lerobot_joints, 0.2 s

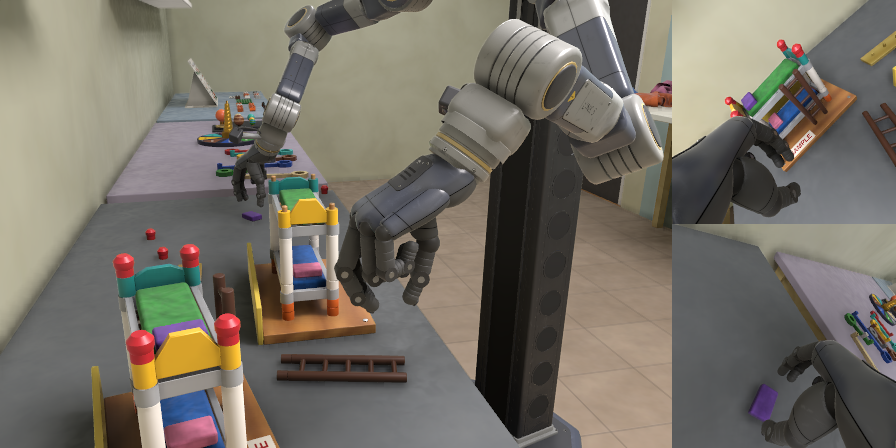R joints 65 70 -131 96 29 -78 135, 390 -381 51, 0 1 -100, 28 -96 -1, 56, tips 15 12 125, 24 82 125, 6 83 125, -10 40 66, -21 39 60. L joints 64 45 -41 71 53 -78 -40, 524 461 185, 0 0 -100, -96 29 0, 25, tips 15 -27 124, 23 -67 126, 7 -67 125, -10 -40 66, -21 -39 59. Torso joints 632. Base. Camera 796 898 426, -42 -85 -32, -90 44 -1
{"right_j1.pos": 65.2, "right_j2.pos": 70.3, "right_j3.pos": -130.8, "right_j4.pos": 96.4, "right_j5.pos": 29.3, "right_j6.pos": -78.0, "right_j7.pos": 134.5, "right_grip.pos": 58, "right_thumb_x.pos": 15.4, "right_thumb_y.pos": 11.7, "right_thumb_z.pos": 124.7, "right_index_x.pos": 23.7, "right_index_y.pos": 82.3, "right_index_z.pos": 125.4, "right_middle_x.pos": 6.3, "right_middle_y.pos": 82.5, "right_middle_z.pos": 125.4, "right_ring_x.pos": -10.1, "right_ring_y.pos": 40.4, "right_ring_z.pos": 65.8, "right_little_x.pos": -21.5, "right_little_y.pos": 39.2, "right_little_z.pos": 59.8, "left_j1.pos": 64.4, "left_j2.pos": 45.5, "left_j3.pos": -40.6, "left_j4.pos": 71.1, "left_j5.pos": 52.7, "left_j6.pos": -78.1, "left_j7.pos": -40.2, "left_grip.pos": 26, "left_thumb_x.pos": 14.7, "left_thumb_y.pos": -27.1, "left_thumb_z.pos": 124.5, "left_index_x.pos": 23.4, "left_index_y.pos": -67.1, "left_index_z.pos": 125.7, "left_middle_x.pos": 6.7, "left_middle_y.pos": -67.2, "left_middle_z.pos": 125.0, "left_ring_x.pos": -10.1, "left_ring_y.pos": -40.3, "left_ring_z.pos": 65.9, "left_little_x.pos": -21.2, "left_little_y.pos": -39.5, "left_little_z.pos": 59.4, "t1.pos": 632.4, "forward.pos": 0.0, "left.pos": 0.0, "turn_left.pos": 0.0}

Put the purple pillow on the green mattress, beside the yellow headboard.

{"right_j1.pos": 65.6, "right_j2.pos": 69.1, "right_j3.pos": -130.6, "right_j4.pos": 95.7, "right_j5.pos": 28.1, "right_j6.pos": -78.1, "right_j7.pos": 134.1, "right_grip.pos": 58, "right_thumb_x.pos": 15.5, "right_thumb_y.pos": 11.5, "right_thumb_z.pos": 124.7, "right_index_x.pos": 23.7, "right_index_y.pos": 82.5, "right_index_z.pos": 125.4, "right_middle_x.pos": 6.3, "right_middle_y.pos": 82.7, "right_middle_z.pos": 125.4, "right_ring_x.pos": -10.1, "right_ring_y.pos": 40.5, "right_ring_z.pos": 65.7, "right_little_x.pos": -21.6, "right_little_y.pos": 39.3, "right_little_z.pos": 59.3, "left_j1.pos": 64.4, "left_j2.pos": 45.4, "left_j3.pos": -40.6, "left_j4.pos": 71.0, "left_j5.pos": 52.6, "left_j6.pos": -78.0, "left_j7.pos": -40.3, "left_grip.pos": 26, "left_thumb_x.pos": 14.8, "left_thumb_y.pos": -26.6, "left_thumb_z.pos": 124.5, "left_index_x.pos": 23.9, "left_index_y.pos": -67.6, "left_index_z.pos": 125.8, "left_middle_x.pos": 6.7, "left_middle_y.pos": -67.2, "left_middle_z.pos": 125.0, "left_ring_x.pos": -10.1, "left_ring_y.pos": -40.3, "left_ring_z.pos": 65.7, "left_little_x.pos": -20.9, "left_little_y.pos": -39.5, "left_little_z.pos": 59.4, "t1.pos": 633.0, "forward.pos": 0.0, "left.pos": 0.0, "turn_left.pos": 0.0}
